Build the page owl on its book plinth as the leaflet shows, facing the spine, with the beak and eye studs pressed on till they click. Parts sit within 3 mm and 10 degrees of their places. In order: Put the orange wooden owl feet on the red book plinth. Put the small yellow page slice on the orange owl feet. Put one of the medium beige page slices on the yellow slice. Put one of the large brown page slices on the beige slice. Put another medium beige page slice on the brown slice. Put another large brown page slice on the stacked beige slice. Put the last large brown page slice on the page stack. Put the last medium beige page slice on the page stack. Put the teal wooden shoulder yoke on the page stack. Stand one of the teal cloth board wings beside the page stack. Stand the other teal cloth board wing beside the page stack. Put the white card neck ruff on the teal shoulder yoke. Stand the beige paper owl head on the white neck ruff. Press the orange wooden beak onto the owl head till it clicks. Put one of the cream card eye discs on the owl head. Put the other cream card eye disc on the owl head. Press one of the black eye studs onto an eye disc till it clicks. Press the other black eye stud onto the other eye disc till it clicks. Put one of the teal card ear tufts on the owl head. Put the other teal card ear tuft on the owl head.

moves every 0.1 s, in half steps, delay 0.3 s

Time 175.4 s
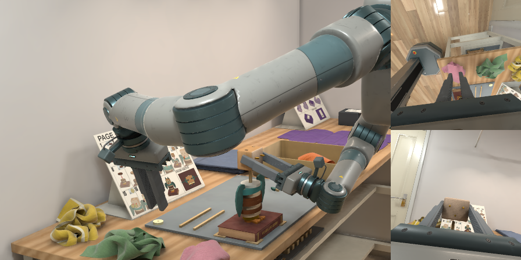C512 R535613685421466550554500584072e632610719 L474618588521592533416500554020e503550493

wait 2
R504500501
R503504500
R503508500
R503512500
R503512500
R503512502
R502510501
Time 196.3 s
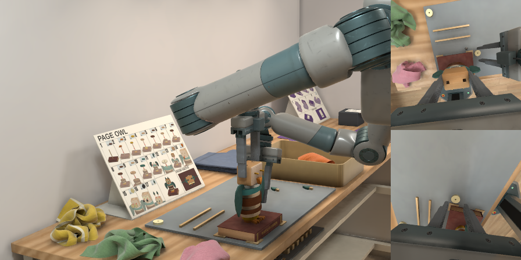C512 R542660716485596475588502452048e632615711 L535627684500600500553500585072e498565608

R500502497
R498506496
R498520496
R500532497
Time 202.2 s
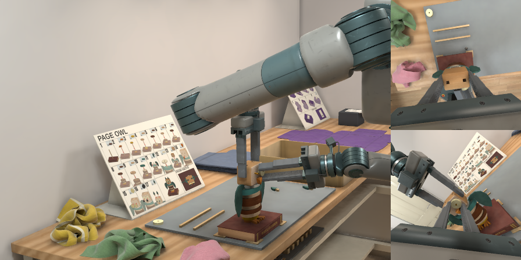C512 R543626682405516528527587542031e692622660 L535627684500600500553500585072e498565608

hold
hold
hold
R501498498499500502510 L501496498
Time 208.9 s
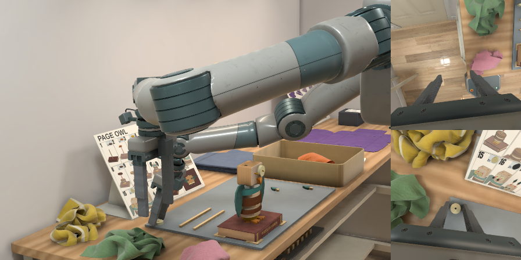C512 R464669702469594515544500590043e569587685 L473619585500600500553500585088e494543503

hold
R503496500
R503490500
R503480500
R504460501
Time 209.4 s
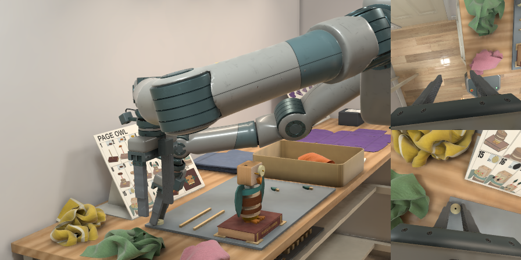C512 R464669702469594515543500590031e569587685 L473619585500600500553500585088e494543503

R506444499
R510434497500496503500
R514434491502494507500
R527434481509488512500
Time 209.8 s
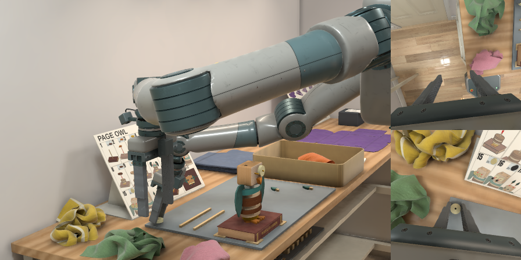C512 R464666702469594515544500590031e569587685 L473619585500600500553500585088e494543503

R539432472512482517500
R551426463517476523500e584572522
R558414457522472527500
R565404451525470529500e591554539
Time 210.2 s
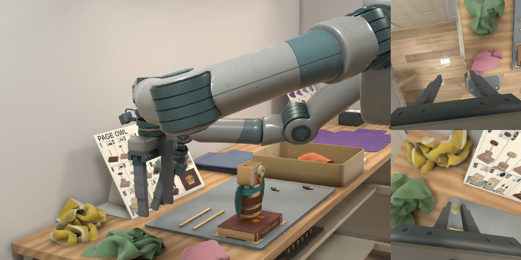C512 R466655701466593516541500591031e575592689 L473619585500600500553500585088e494543503

R574398443530468533500e591536559
R581400436535466534500
R587414433539464538500e594524562 L507486508
R589434430542464537500e592518560 L514476518
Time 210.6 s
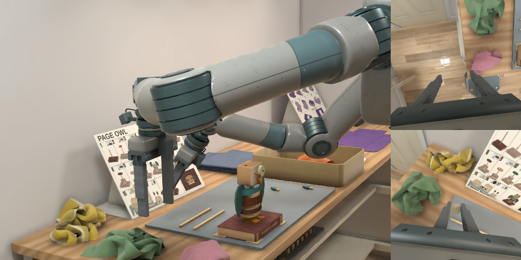C512 R475641694449584520527493596031e591605694 L473618585500600500553500585088e494543503

R591458431546468538500e595520547 L532474544
R592474429546470538500e598526527 L550484573
R593484428549474538500e601534506 L568492602
R593484428551476539500e599534495 L577496617
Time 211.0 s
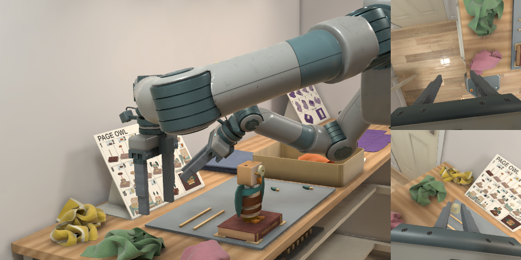C512 R489626683429566525511475596031e607609705 L473617586500600500553500585088e493543504

R593484428554480538500e595534487 L583498626
R595484429554482538500 L584498627
R598484431555486537500 L586498628e470534638
R601482436555488537500 L586498628502500501503e478530644
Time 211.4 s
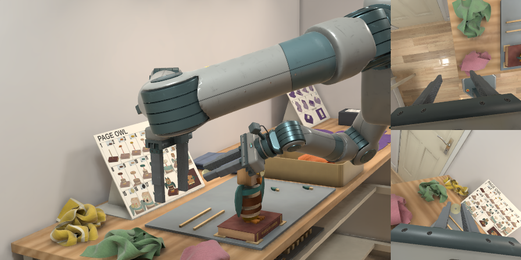C512 R505622671413540527504450586031e624614708 L483615601500600500553500585088e488547517

R607482456555492537500 L584498627e485526647
R612486482550494536500 L584498627
R605496520541498529500 L584498627
R588508552530500523500 L586498628
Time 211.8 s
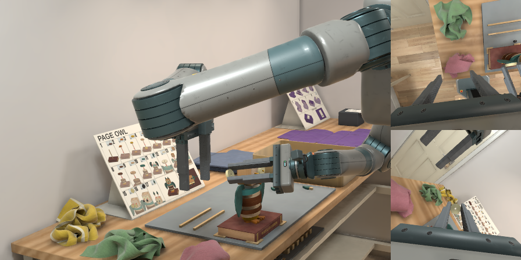C512 R521620659405511528511426567031e640619705 L497615623500600500553500585091e482553540

R561522572517500513500e552462560 L586498628
R536532578510500507500 L584498627
R517526561 L582498626
R509514537 L582498623
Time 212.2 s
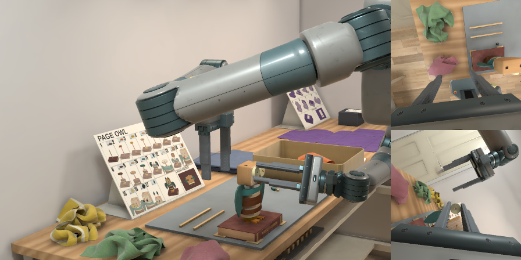C512 R539619660404487525524415546031e655617710 L511615645500600500553500585091e482557567

R503504515 L578498615e550498632
L572496603
R501498498 L555496577
L534496548
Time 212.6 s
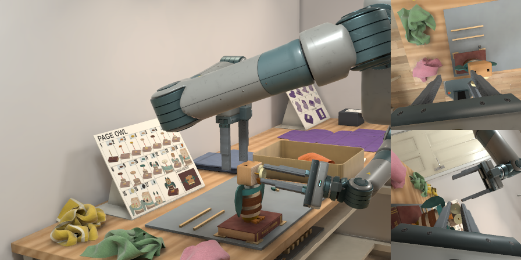C512 R543623671404483524526414543031e660612718 L525615668500600500553500585091e489560593

L514498521
hold
hold
L501498498500502500500
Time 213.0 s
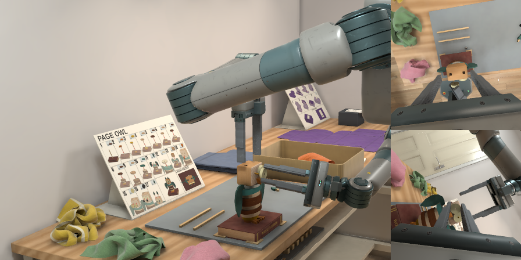C512 R544623672405483525526414543031e660612718 L536615683500600500553501585091e496559609

hold
hold
hold
hold
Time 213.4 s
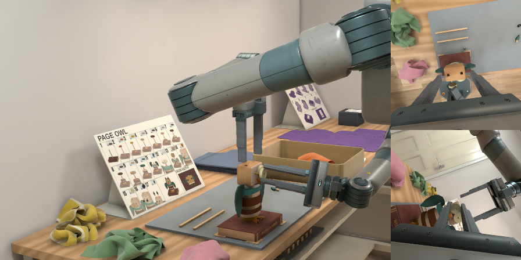C512 R544623672405483525526414543031e660612718 L536615684500600500553500585091e497559610

L499498494
R498500496 L498500493
R496500495 L498500493
hold
hold
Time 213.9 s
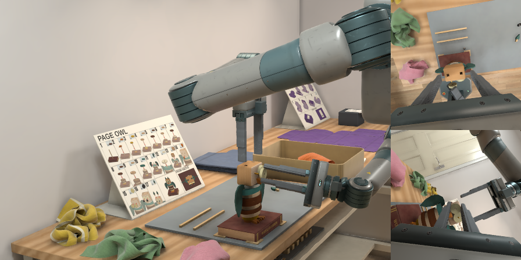C512 R544623672405483525526414543031e660612718 L536615684500600500553500585091e497559610

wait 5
L497502498501498498500
L494508498
L495524496
L498538496
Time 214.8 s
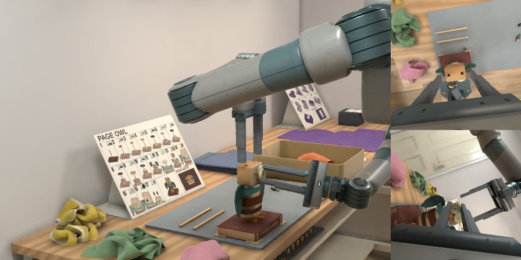C512 R543624672405483525526414543031e660612717 L536615684500600500553500585091e496559610

L501550496
L500552497
L500540497
L501524498
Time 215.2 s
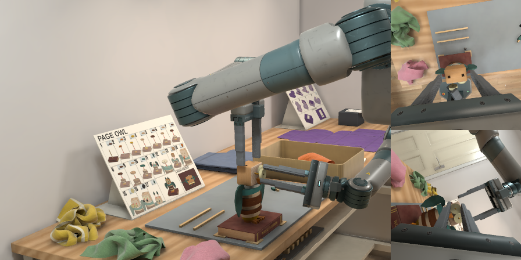C512 R543624671405483525526414543031e660612717 L535619684500600500553500585091e497561609

hold
L500502497
hold
L500500497500500500460
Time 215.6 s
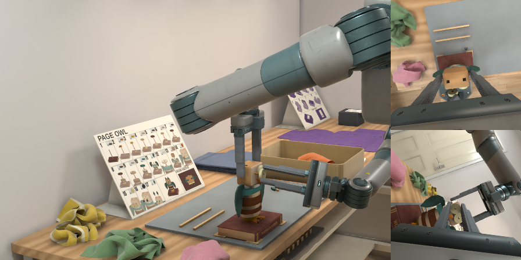C512 R543624672405483525526414543031e660612717 L535626684500600500553500585091e498565607

L501498498500500500460
L502498497500500500460
L501498496500500500490
L501498496500500500490
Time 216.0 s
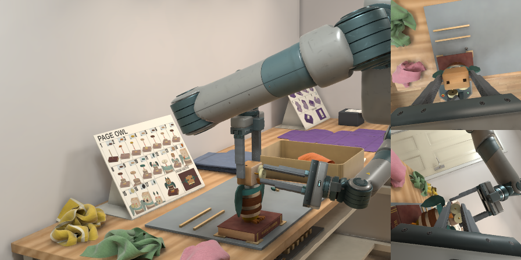C512 R543624672405483525526414543031e660612717 L535627684500600500553500585074e498565607

L500498497500500500490
hold
hold
hold
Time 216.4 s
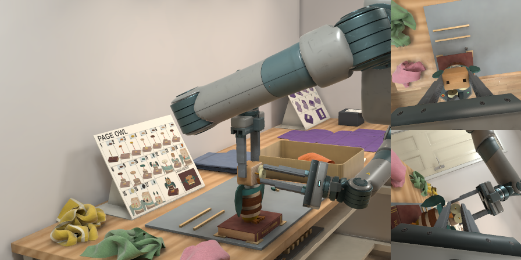C512 R543624672405483525526414543031e660612717 L535627684500600500553500585072e498565607

hold
hold
hold
hold
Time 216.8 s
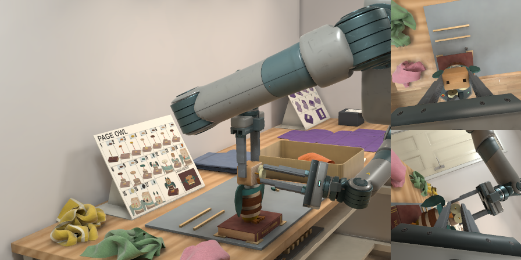C512 R543624672405483525526414543031e660612717 L535627684500600500553500585072e498565607

hold
R497498500
R493498502
R489498504502500501500
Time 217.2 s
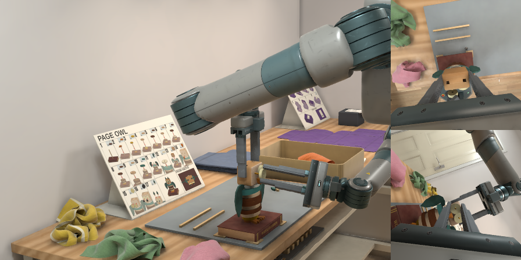C512 R543624672405483525526414543031e660612717 L535627684500600500553500585072e498565607

R489498504
R490498503
R490500503
R490500503
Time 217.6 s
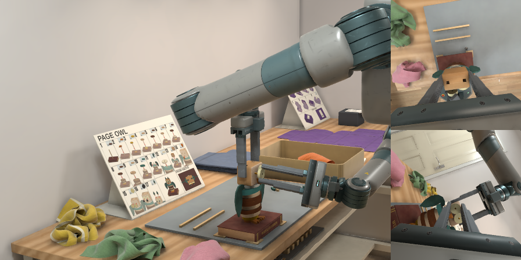C512 R542624672405483525527413542031e659612718 L535627684500600500553500585072e498565607

R490498503
R490498503
R493498502
hold
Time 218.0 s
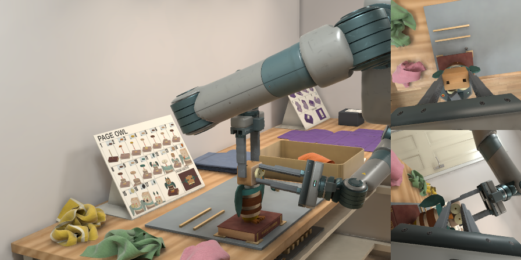C512 R540624673405483525527413542031e658612718 L535627684500600500553500585072e498565607

R498498499
hold
hold
R500498497500500500510
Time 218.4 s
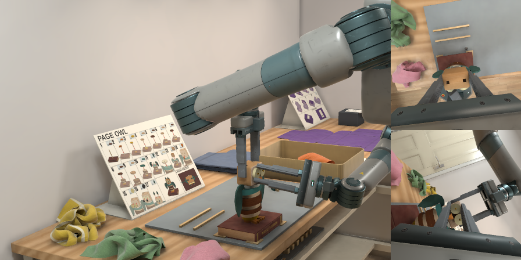C512 R539624674405483524527413542031e657612718 L535627684500600500553500585072e498565607

R501498498500500500509
hold
hold
R504500495
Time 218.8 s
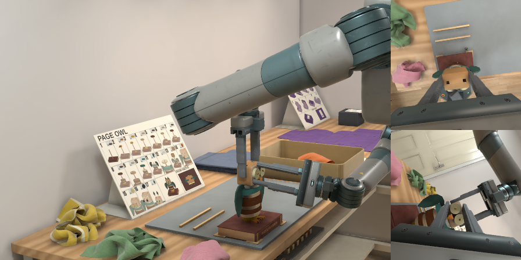C512 R539624674405483524527413542040e657612718 L535627684500600500553500585072e498565607

R506500495
R515502494
R526502492
R534502498
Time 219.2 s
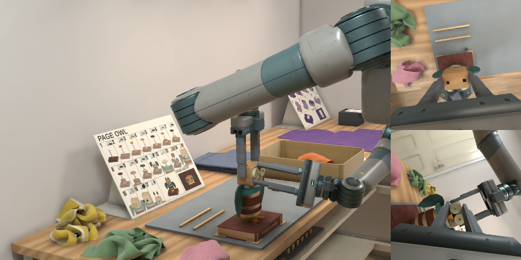C512 R539624674405483524527413542040e657612718 L535627684500600500553500585072e498565607

R540502510e525486519
R546502538497500498500e536470538
R554502571490498493500e549446560
R556504608477498485500e566418581
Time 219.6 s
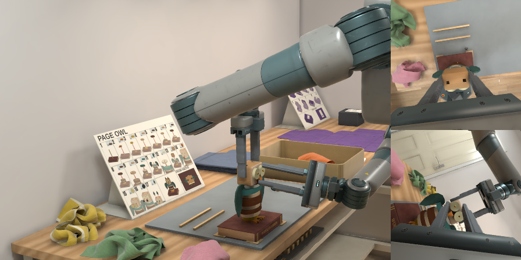C512 R543624674405483524527413543040e660611718 L535627684500600500553500585072e498565607

R554508637463498476500e574390597
R543512651450500470500e569372601
R527512649441504465500
R512514635436508461500
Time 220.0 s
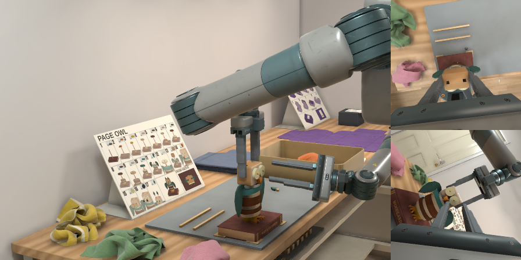C512 R552625687404491525521416550040e668603727 L535627684500600500553500585072e498565608

R501514621433512459500
R495512609436516459500
R492512602439518461500
R492512597444522462491
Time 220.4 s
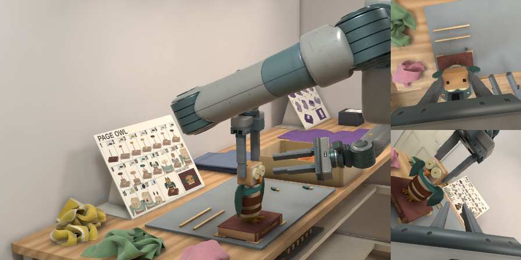C512 R557628713405520525507435576040e679581744 L535627684500600500553500585072e498565607

R492510592446524462500
R495510589449526461500
R496508588454528462500
R497508586455532463500
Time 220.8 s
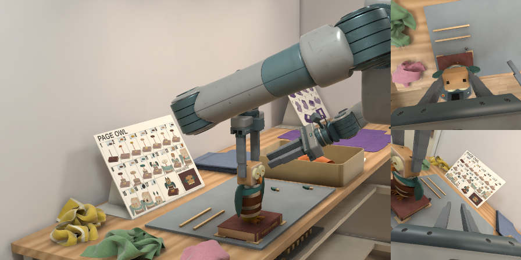C512 R555631732416549522504465594031e680564753 L535627684500600500553500585072e498565607

R497508586456536462500
R498508589456538459500
R498510592458540456500
R500516596460544454500
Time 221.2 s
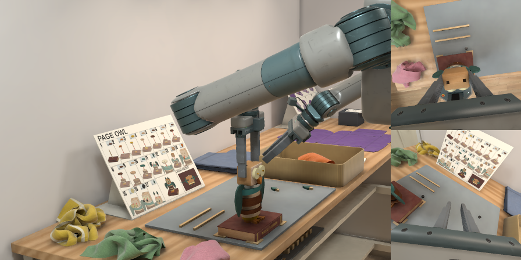C512 R554632748433572518516491598031e675552758 L535627684500600500553500585072e498565607

R499530597464548452500
R499550597466552452500
R498568592472550451500
R501580581478546456500e360530486
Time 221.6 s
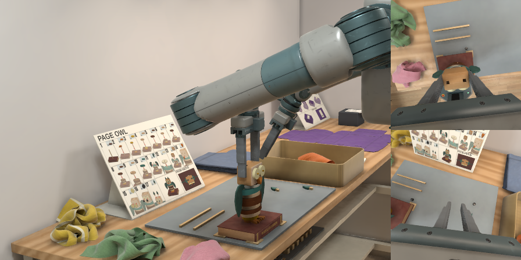C512 R553635765458590511540507591031e664545762 L535627684500600500553500585072e498565607

R501584571485540461500
R503580555490532470500
R502572540495524476500
R504554521498514486500
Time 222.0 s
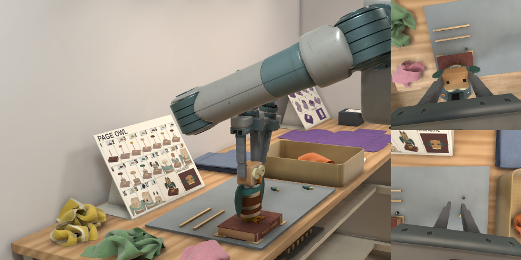C512 R553647781486599503566507575031e642548762 L535627684500600500553500585072e498565607

R502534507
hold
hold
hold
